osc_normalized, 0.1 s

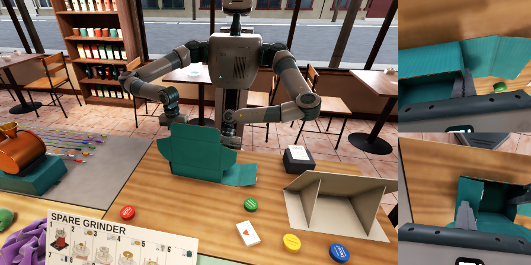R 582 -210 125, 4 12 -99, 7 99 12, 0. L 604 18 28, 54 -3 -84, 6 100 0, 2. Base. Camera 1375 62 756, -81 -17 -56, -20 98 -1

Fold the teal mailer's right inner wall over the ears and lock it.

[-0.008, -0.005, -0.032, -0.018, -0.081, -0.004, 0.59, 0.001, 0.002, -0.001, 0.000, 0.000, 0.000, 1.00, 0.000, 0.000, 0.000]
